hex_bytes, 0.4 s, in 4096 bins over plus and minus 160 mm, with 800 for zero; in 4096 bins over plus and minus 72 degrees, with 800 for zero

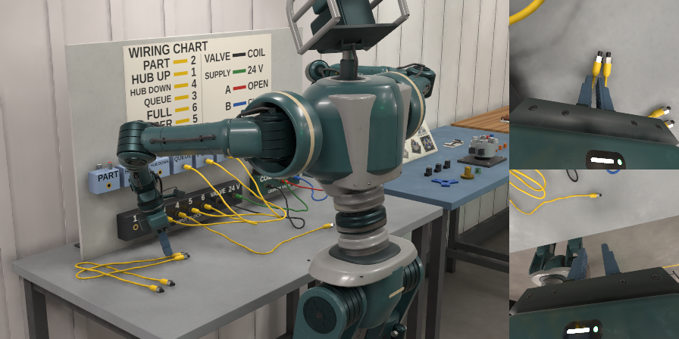R 219 445 1960, 19 97 -17, 67 0 74, 28. L -242 695 1755, 26 96 8, 34 -1 -94, 9. Base. Camera 723, 0 26 97, 100 1 0

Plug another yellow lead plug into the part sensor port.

800800800800800800BF97D3800891800800800E9D800800800
